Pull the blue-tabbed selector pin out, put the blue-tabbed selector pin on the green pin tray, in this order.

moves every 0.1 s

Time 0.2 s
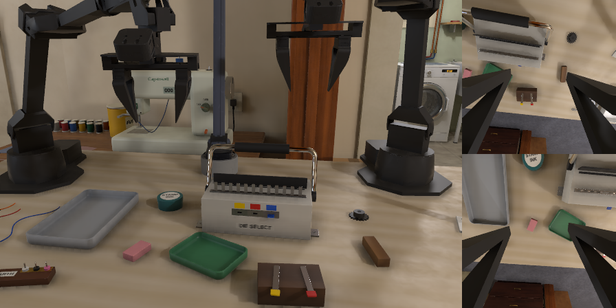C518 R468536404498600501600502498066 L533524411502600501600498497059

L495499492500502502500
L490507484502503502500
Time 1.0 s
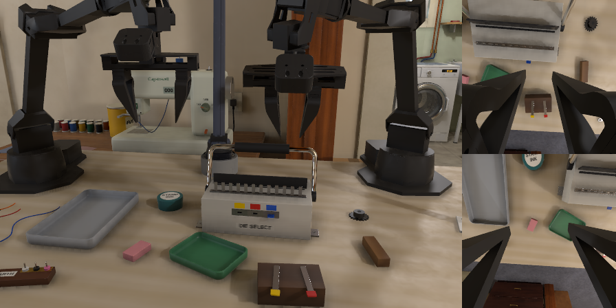C518 R468536404498600501600502498066 L523543396503598517599499488030

L477543467508505502500
L481545474507504502500
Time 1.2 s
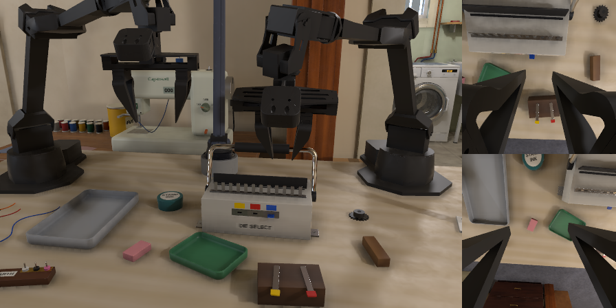C518 R468536404498600501600502498066 L519551391504597522599499485030

L486547480505503502500
L491542487503502501500
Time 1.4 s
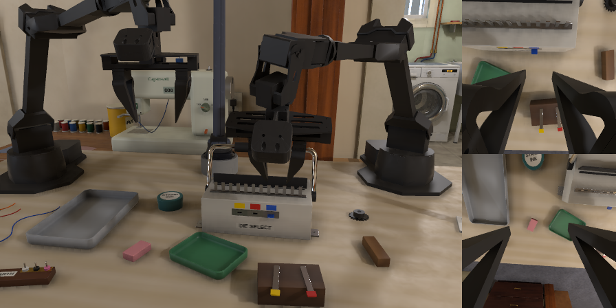C518 R468536404498600501600502498066 L517560389505596526599499483030

L494533492501501502500
L496520496
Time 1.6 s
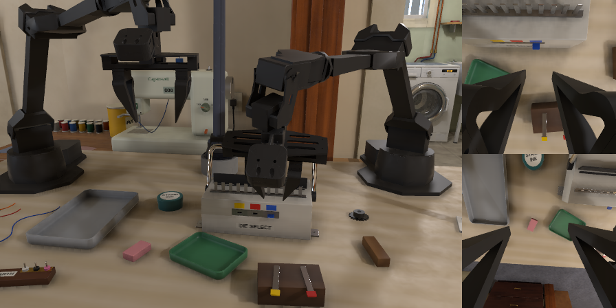C518 R468536404498600501600502498066 L516566388505596527598500482030

L499510498
hold
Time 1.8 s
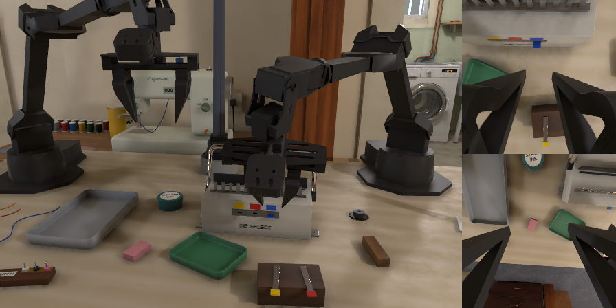C518 R468536404498600501600502498066 L516568388505596527598500482030

hold
L500495499
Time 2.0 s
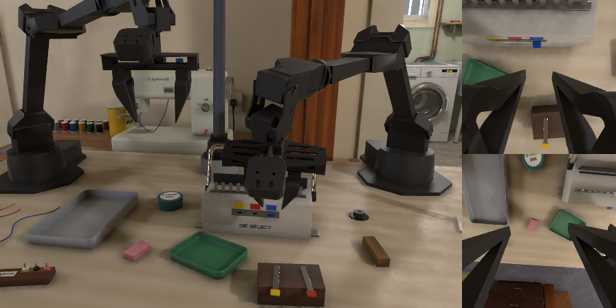C518 R468536404498600501600502498066 L516569388505596527598500482030

L499493501498499502500
L498492505496499502500
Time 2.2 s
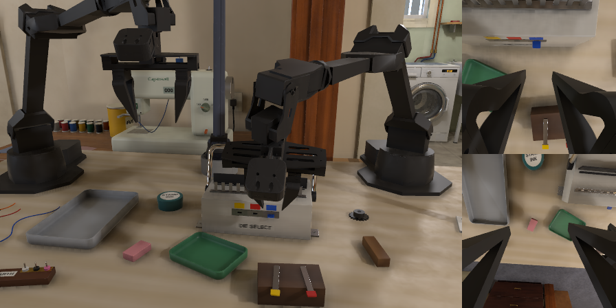C518 R468536404498600501600502498066 L516570388505596527598500483030

L497498511495498502500
L496501515494497502500
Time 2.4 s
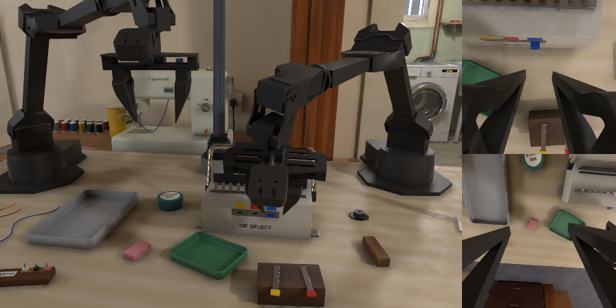C518 R468536404498600501600502498066 L517572389505596526599499484030

L495503519
L496504520495498502500
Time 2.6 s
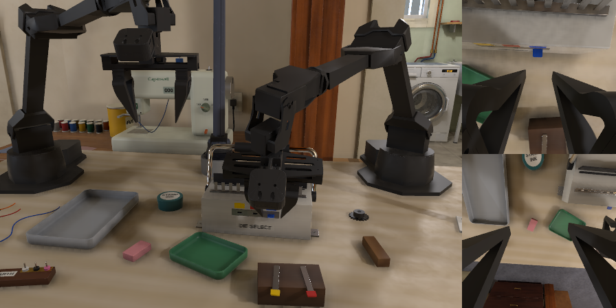C518 R468536404498600501600502498066 L516576393505597525599498486030

L498500517
L498495514
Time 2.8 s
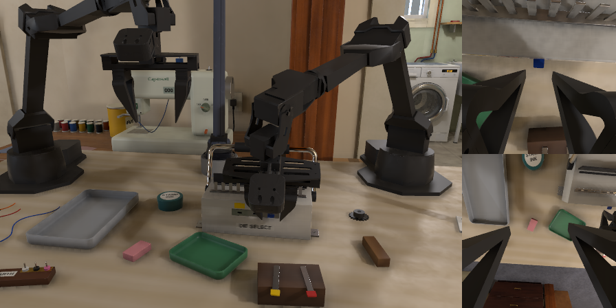C518 R468536404498600501600502498066 L517578396506597524599498487030

L498490509
hold
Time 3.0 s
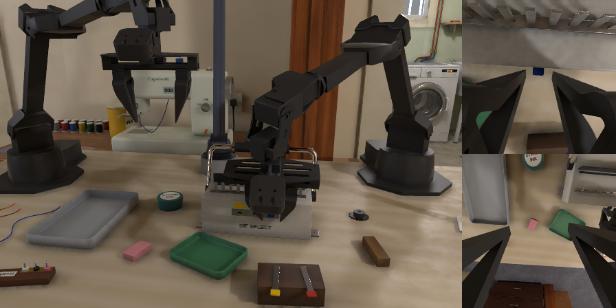C518 R468536404498600501600502498066 L517579397506597524599498487030

hold
hold
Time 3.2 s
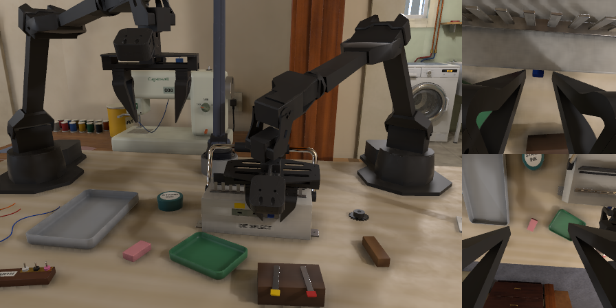C518 R468536404498600501600502498066 L517579397506597524599498487030

L496484500498500503470
hold
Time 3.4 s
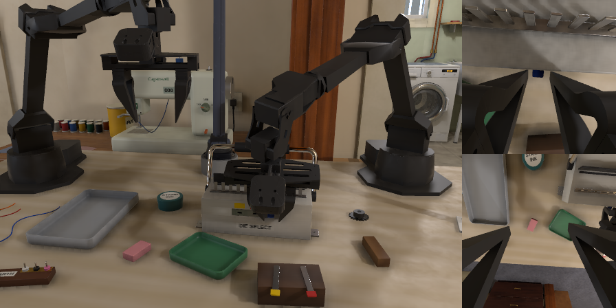C518 R468536404498600501600502498066 L517579397506597524599498487020

hold
hold
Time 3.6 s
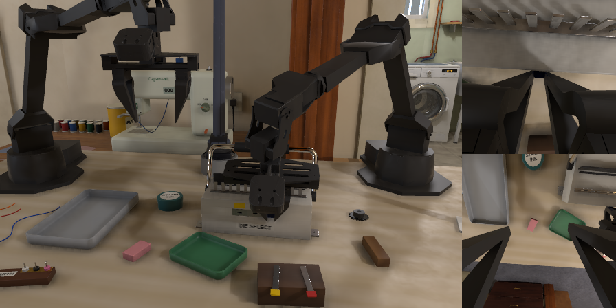C518 R468536404498600501600502498066 L517579397505597524599498487011

L497484499497500502500
hold
L497484497
L499487485497499502500
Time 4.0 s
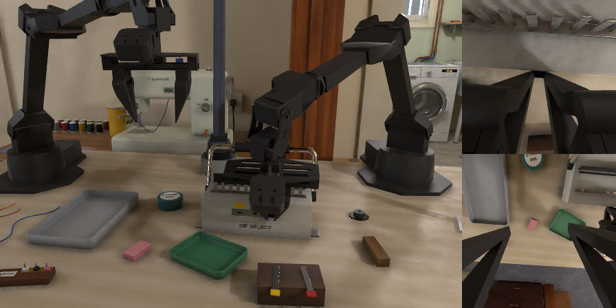C518 R468536404498600501600502498066 L517579397505597524599498487011

L500490472496499503500
L500491462
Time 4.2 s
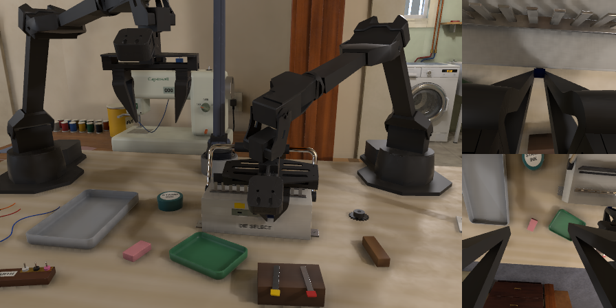C518 R468536404498600501600502498066 L516579396506597524599497486011

L499491455
L500491453496497503500
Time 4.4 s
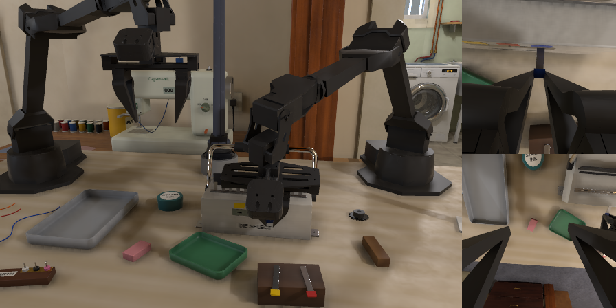C518 R468536404498600501600502498066 L516579391505597524599498486011

L500491455
L497492463498499501500
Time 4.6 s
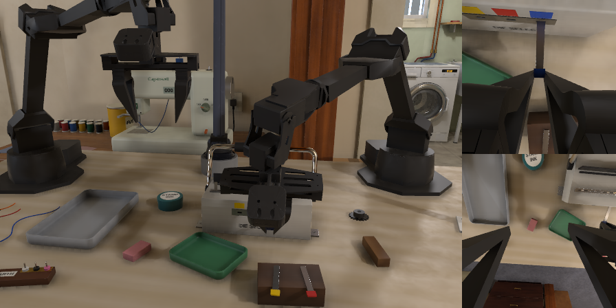C518 R468536404498600501600502498066 L515579385504597523599499487011

L493493475500501500500
hold
